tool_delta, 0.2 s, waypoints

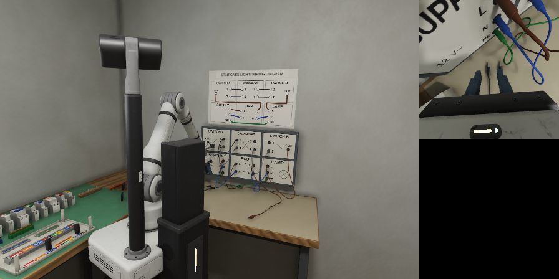R 4 451 1499, 35 91 23, 56 -1 -83, 32. Base. Camera 556, 0 16 99, 100 -2 0

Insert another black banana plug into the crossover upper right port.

R487497538501500501500 B500500500
